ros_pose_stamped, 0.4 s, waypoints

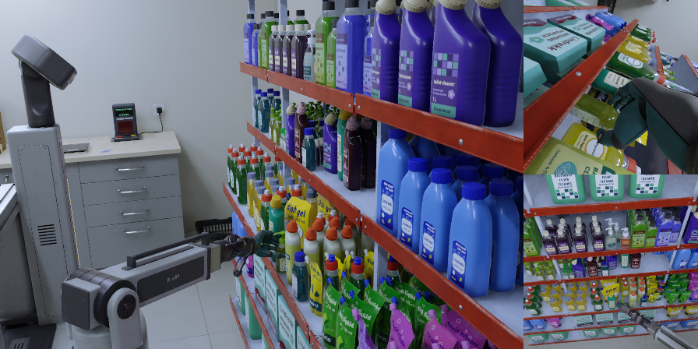R 613 456 79, 94 -5 -35, 5 100 0, 50, tips 15 15 122, 21 80 123, 4 81 122, -12 81 120, -28 82 106. Base. Camera 173 -1163 832, 22 94 -27, 97 -24 -4
pose: {position: {x: 0.6133, y: 0.4558, z: 0.0790}, orientation: {x: 0.023, y: 0.821, z: -0.016, w: 0.571}}
gripper: {position: 0.0503}
thumb: {thumb_x: 0.0153, thumb_y: 0.0151, thumb_z: 0.1219}
index: {index_x: 0.0209, index_y: 0.0803, index_z: 0.1227}
middle: {middle_x: 0.0041, middle_y: 0.0806, middle_z: 0.1225}
ring: {ring_x: -0.0121, ring_y: 0.0811, ring_z: 0.1196}
little: {little_x: -0.0278, little_y: 0.0823, little_z: 0.1058}
base: {forward: 0.0000, left: 0.0000, turn_left: 0.000}

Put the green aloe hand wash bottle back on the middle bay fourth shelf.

pose: {position: {x: 0.6121, y: 0.4557, z: 0.0793}, orientation: {x: 0.022, y: 0.821, z: -0.015, w: 0.570}}
gripper: {position: 0.0464}
thumb: {thumb_x: 0.0153, thumb_y: 0.0181, thumb_z: 0.1219}
index: {index_x: 0.0209, index_y: 0.0758, index_z: 0.1227}
middle: {middle_x: 0.0041, middle_y: 0.0781, middle_z: 0.1225}
ring: {ring_x: -0.0121, ring_y: 0.0776, ring_z: 0.1196}
little: {little_x: -0.0278, little_y: 0.0678, little_z: 0.1078}
base: {forward: -0.0002, left: -0.0005, turn_left: 0.000}
